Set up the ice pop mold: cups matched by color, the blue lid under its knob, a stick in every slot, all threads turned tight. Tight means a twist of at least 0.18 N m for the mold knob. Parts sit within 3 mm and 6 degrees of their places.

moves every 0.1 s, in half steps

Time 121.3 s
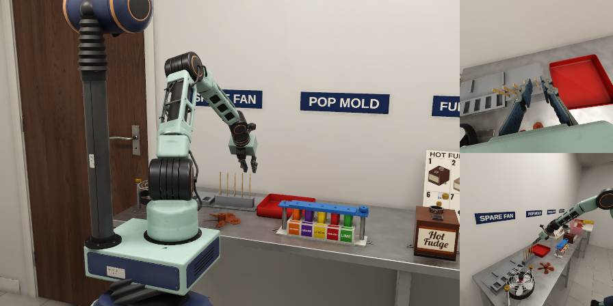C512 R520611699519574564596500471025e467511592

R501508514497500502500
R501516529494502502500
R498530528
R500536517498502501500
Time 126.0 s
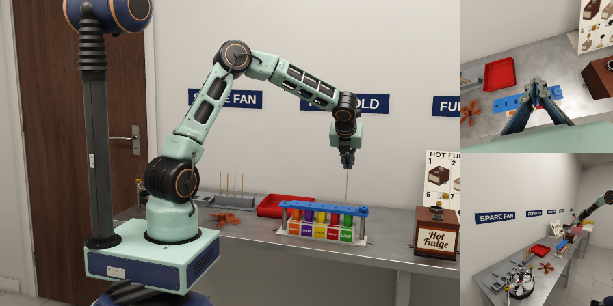C512 R600590622523574563594501465001e501504567

R517522483
R505514496
hold
hold
R498500501
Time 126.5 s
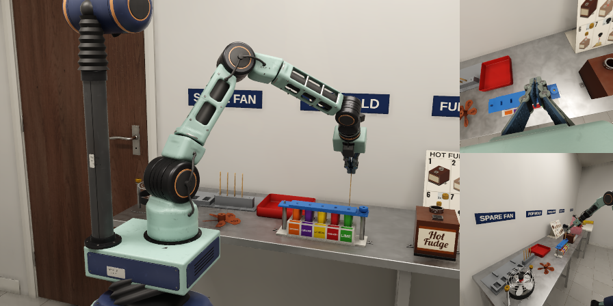C512 R601592621523574563594500465001e504506567

hold
hold
R500506500
R499514498
R499520498
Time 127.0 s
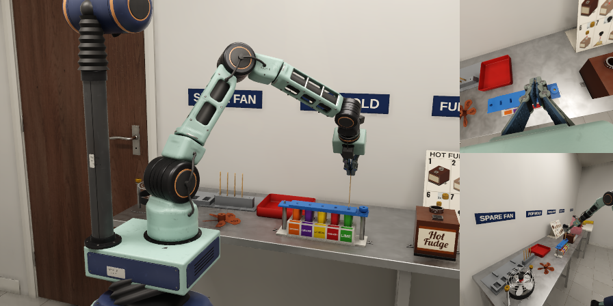C512 R601594621523574563594500465001e504506567

R500526500
R500538500
R500550500
R500558500
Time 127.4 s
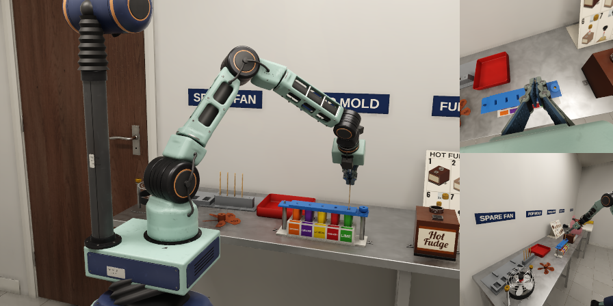C512 R601603621523574563594500465001e507508569

R502564499
R500564500
R499560498
R499546498
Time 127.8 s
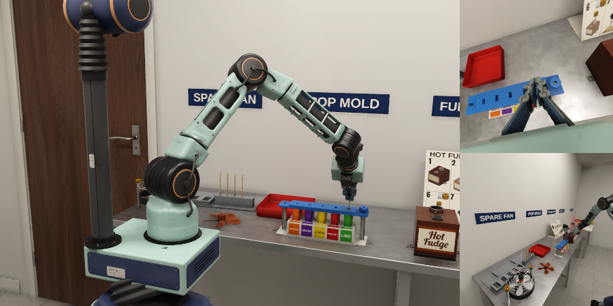C512 R601617620523574563594500465001e512513571

R500532500
R500516500
hold
hold
hold
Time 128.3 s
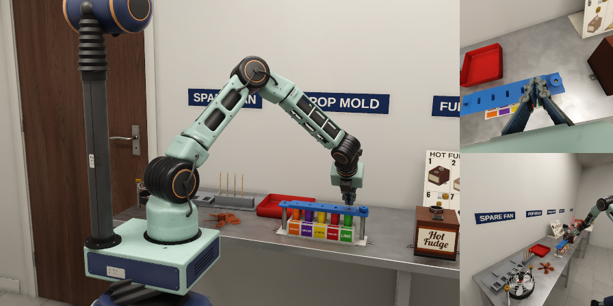C512 R600620620524574563593500465001e514515571

R500502500500500500510
R500502500500502500509
hold
hold
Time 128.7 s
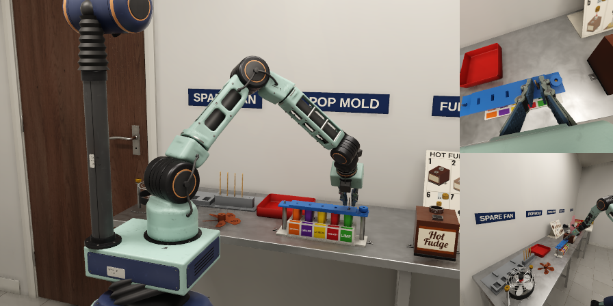C512 R600620621524574563593500464015e513515571

R500488500
R500468500
R493454508
R480454520500498500500
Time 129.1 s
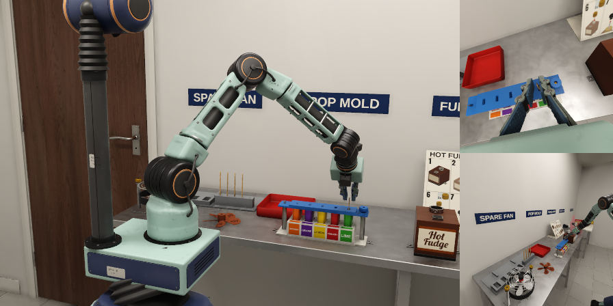C512 R600614621524574563593500464015e511512570

R462466535
R446478552
R431486565500500500503
R426492569
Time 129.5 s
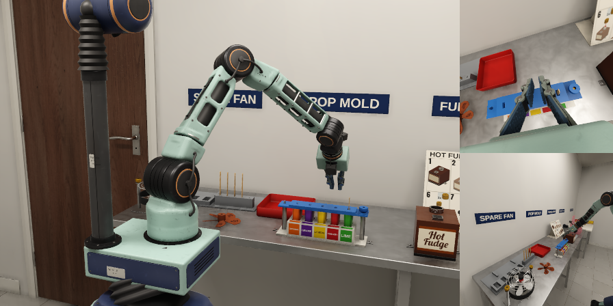C512 R589608632524574563593500464016e501506571

R425494570498498501504
R427496570
R426498571
R426498569
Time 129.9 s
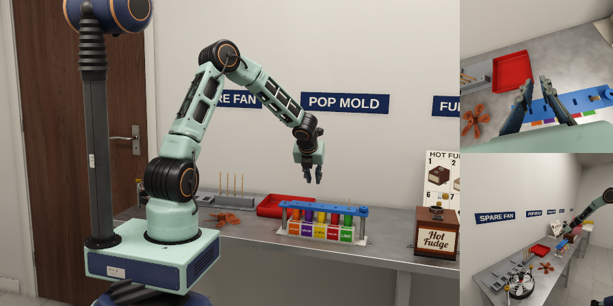C512 R572607647523575562594500465020e491503573

R428500567501500502503
R426500569501498502500
R426500569e461500518
R426498569500496500500
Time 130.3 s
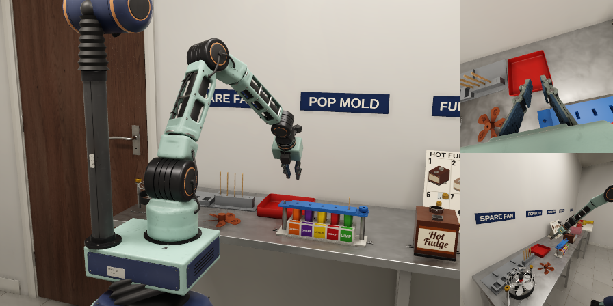C512 R556607662523575563594501466023e483502576

R426500571
R427502570500496500500
R426506569
R428506567500498500500
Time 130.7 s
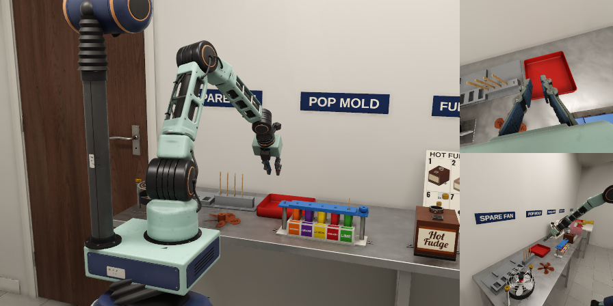C512 R540608678521575563595500468023e476504581

R426506569
R426506571502498499500
R429508569
R430508566500498500500
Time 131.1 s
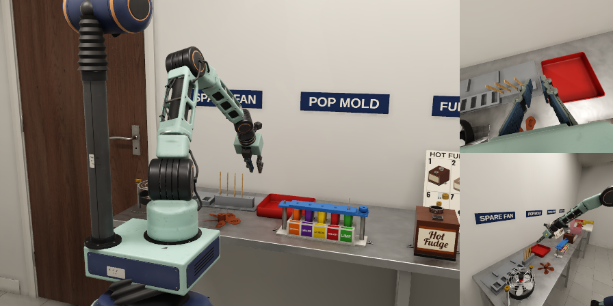C512 R523610693521574563595500469023e467509589

R441506555
R457506539
R477506522
R490502510
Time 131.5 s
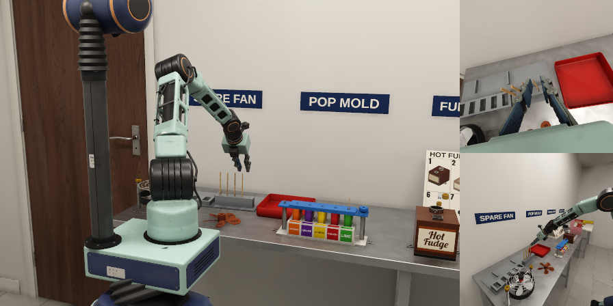C512 R514611702520575563595500470023e459514594

hold
hold
hold
hold
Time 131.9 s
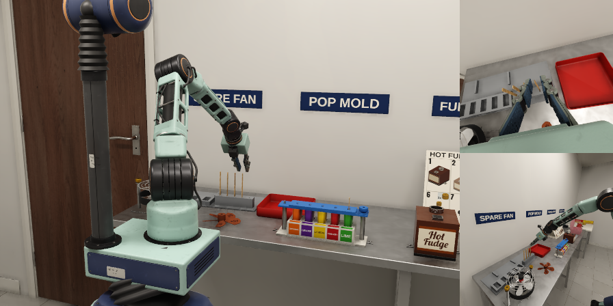C512 R513611703520575563595500470023e459514594

R499510513498498501500
R498520524494498502500
R498532524
R498536514
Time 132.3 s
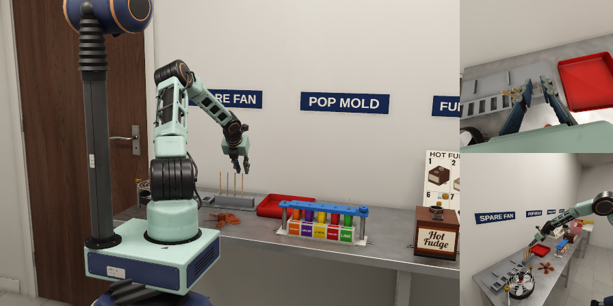C512 R513615707519577561596500471023e458518598

R502534506500502500500
R501528502
R499516498
hold
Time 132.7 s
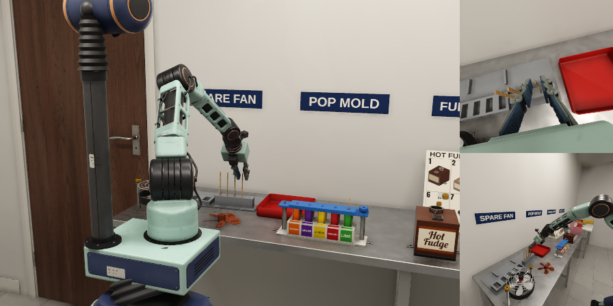C512 R513621707519577561595500470023e459521601

hold
hold
R501500502500500500477
hold
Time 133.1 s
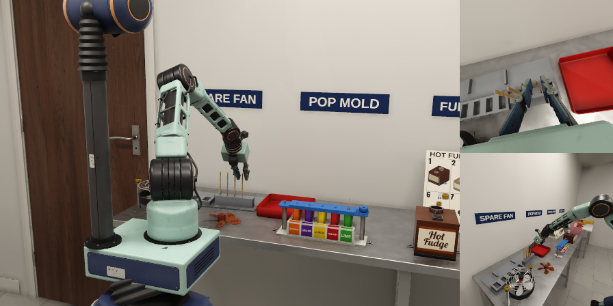C512 R513621707519577561595500470023e460521601

R500500500
hold
hold
hold
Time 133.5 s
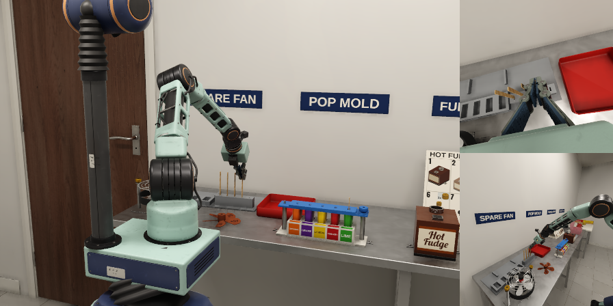C512 R513621707519577561595500470001e460521601

hold
hold
R500482500
R500462500
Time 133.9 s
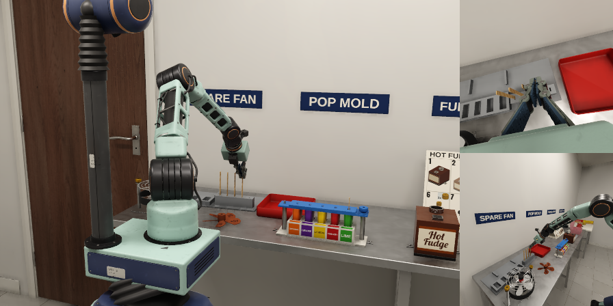C512 R513618707519576561595500470001e459520600

R500450500
R502452496
R519454479
R538458460
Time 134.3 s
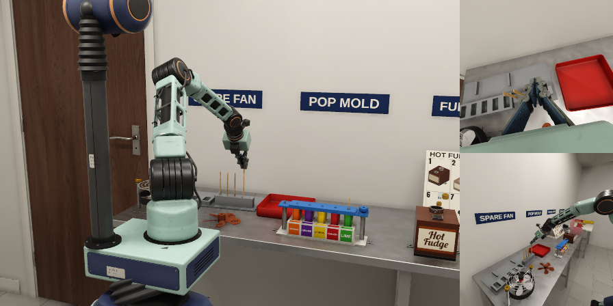C512 R516608704520576561595500470001e457516596

R555462440
R564464428
R569464422
R571468424500502500500
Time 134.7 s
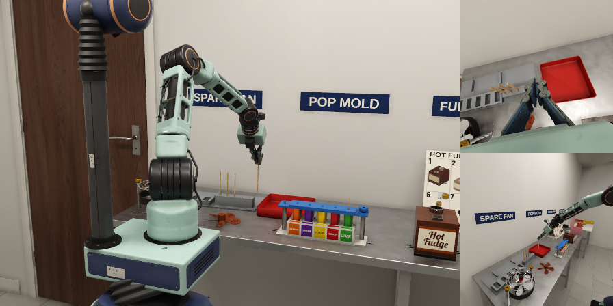C512 R530600688520576562595500470001e465507587

R572470423
R571470424
R571470421
R572470423500502500500
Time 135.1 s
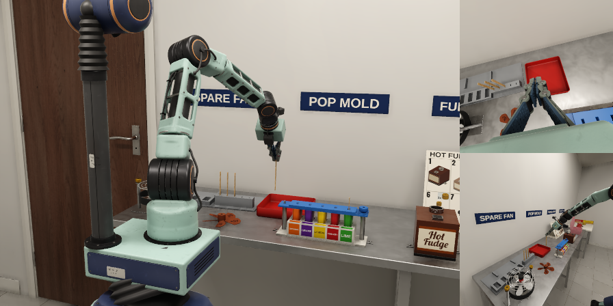C512 R546593671520576562595500469001e472501577

R571470424500504500500
R569472422500504500500
R571478424502504499500
R575484420
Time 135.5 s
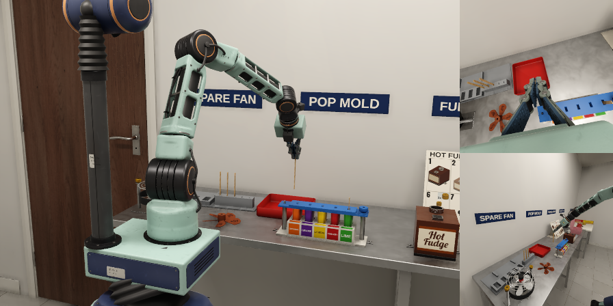C512 R561587654522575562594500466001e477497569

R577492422500502500500
R576500425500502500500
R576504425
R575508426502502499500
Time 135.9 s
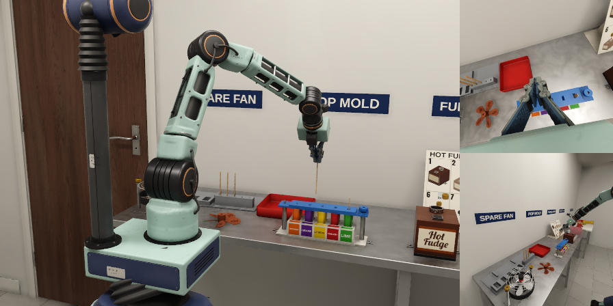C512 R578587637523575562594500465001e485498567

R573510427
R564514436500502500500
R544520458
R522522479
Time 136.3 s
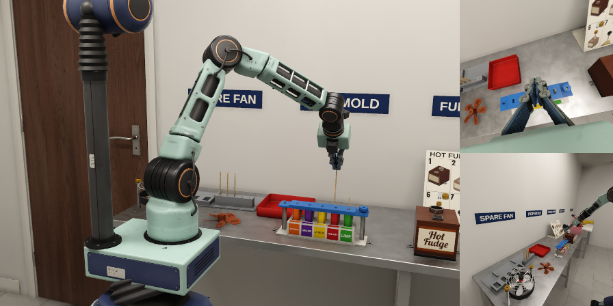C512 R590591625523575563594501465001e495501567

R507516492
hold
hold
hold
hold
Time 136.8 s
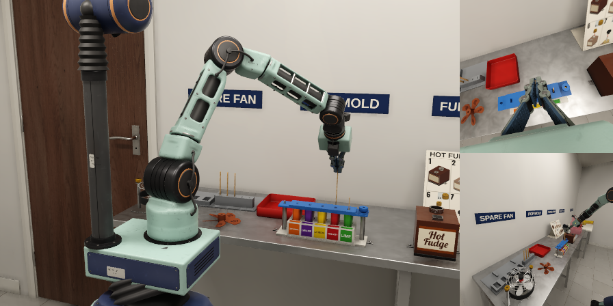C512 R591592625523575562593500464001e496502567

R500504500
R500512500
R500520500
R500526500
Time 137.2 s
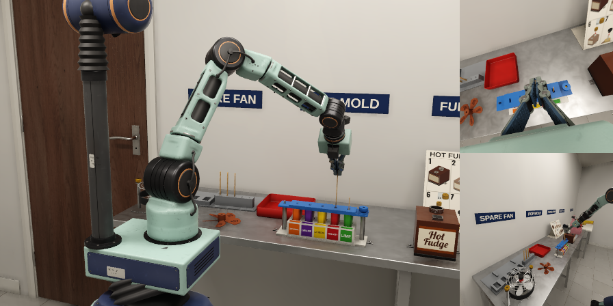C512 R591595625524575562593500464001e496502568

R500538500
R498550501
R498562501e520520520
R500564500e522524523
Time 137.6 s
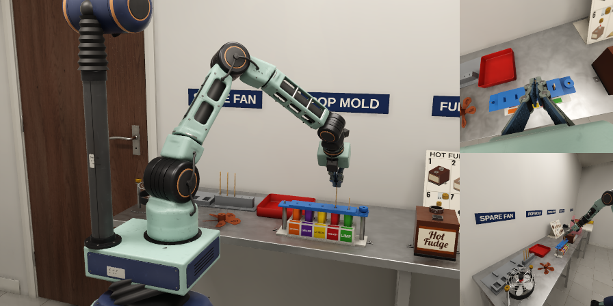C512 R590607625523575562593500464001e500506571

R500564500
R500558500
R502546499
R500530500
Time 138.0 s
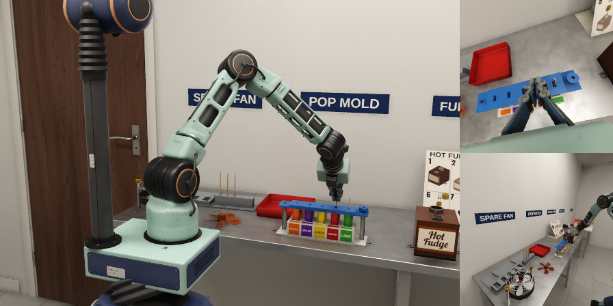C512 R591618625523575562593500464001e505511574

R499516498
hold
hold
hold
R500500500500500500510
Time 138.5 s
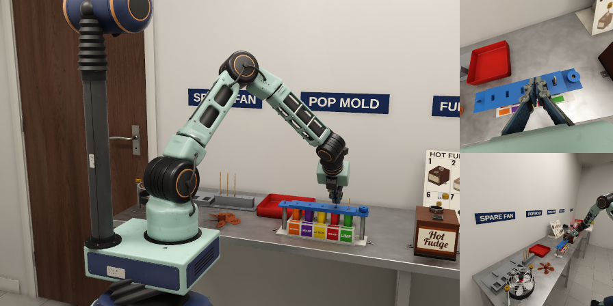C512 R590620624524575562593500464001e506511575

R500500500500500500509
hold
hold
R500496500
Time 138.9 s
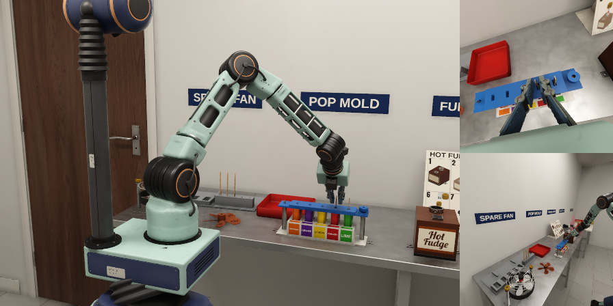C512 R590620624524575562593500464015e506511575

R500478500
R497458502
R485450516
R468460534
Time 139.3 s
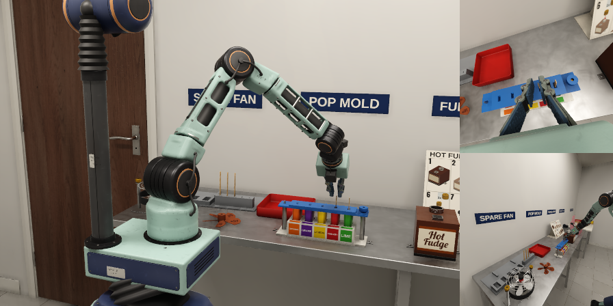C512 R589612626524575562593500464015e502508573

R446474552
R430482566500500500503
R423490574
R424494575500498500505
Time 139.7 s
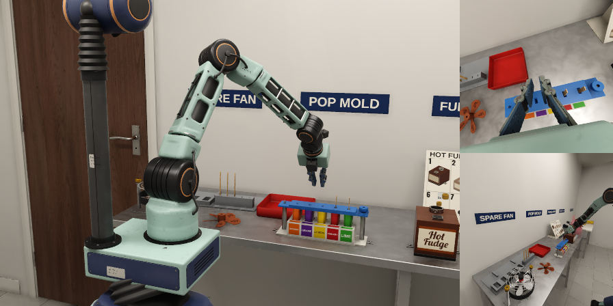C512 R577608637524575562593500464017e491503573

R425496574
R423496574
R421498575
R421498575500498500500
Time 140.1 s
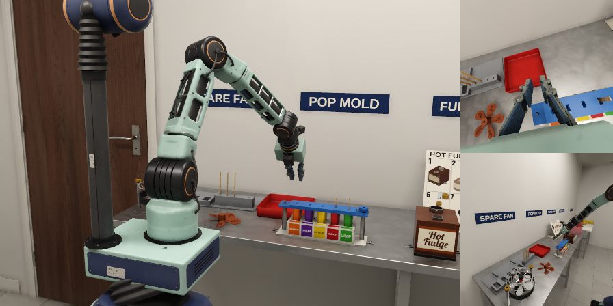C512 R558607656523575562594500465020e482501574

R422498577
R422498577500498500503
R421502575500496500500
R420504573500494500500
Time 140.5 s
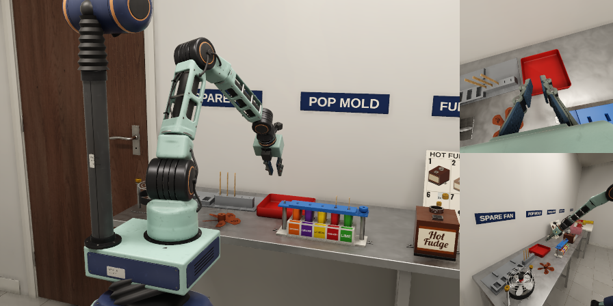C512 R541607673522575562594500467023e475502579

R420506573
R423506574501498502500
R421508575
R424508573500498500500
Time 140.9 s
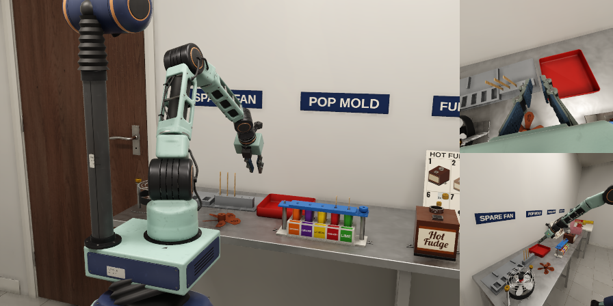C512 R523609689521575563595500469023e466506586

R421508572
R430508566
R445508553
R462506535
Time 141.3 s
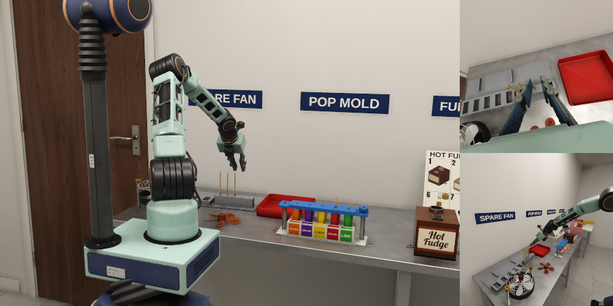C512 R508611703520575563595500469023e454514594

R482502516
R495500506
hold
R500500500500498500500
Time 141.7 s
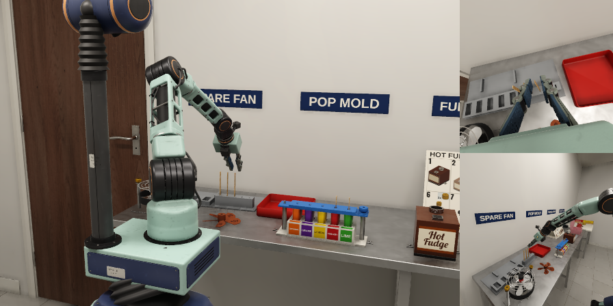C512 R506611705520575563595500469023e452515595

hold
R502500499
R501502502
R499510513498500501500
